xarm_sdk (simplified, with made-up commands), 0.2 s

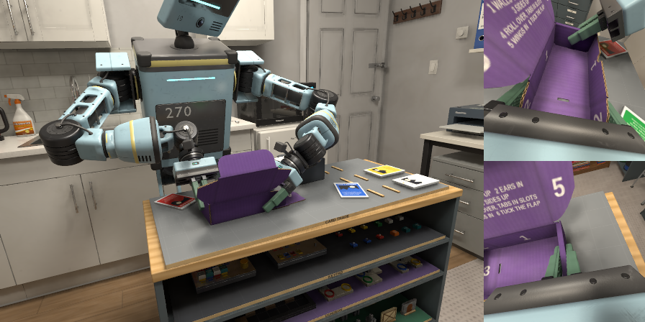R 517 -81 45, 70 2 -72, 3 -100 0, 9. L 515 66 26, 3 -83 -55, -100 -3 -1, 110. Base. Camera 1167 -229 343, -89 35 -28, 38 92 -5
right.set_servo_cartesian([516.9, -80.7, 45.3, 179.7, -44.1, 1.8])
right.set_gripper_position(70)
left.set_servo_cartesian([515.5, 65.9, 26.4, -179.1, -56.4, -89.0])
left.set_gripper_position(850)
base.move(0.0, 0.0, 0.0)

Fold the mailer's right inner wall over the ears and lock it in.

right.set_servo_cartesian([517.0, -88.1, 44.3, 179.5, -43.8, 2.2])
right.set_gripper_position(48)
left.set_servo_cartesian([515.7, 73.0, 28.7, -179.2, -57.8, -89.0])
